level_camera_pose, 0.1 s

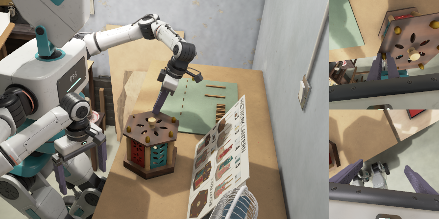R -211 801 795, 0 100 0, -71 0 -70, 128. L 1 770 1132, -34 94 5, -13 0 -99, 15. Base. Camera 948, 2 56 83, 100 -4 0
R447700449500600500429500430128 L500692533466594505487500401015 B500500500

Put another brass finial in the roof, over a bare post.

L500692533467594505487500401025
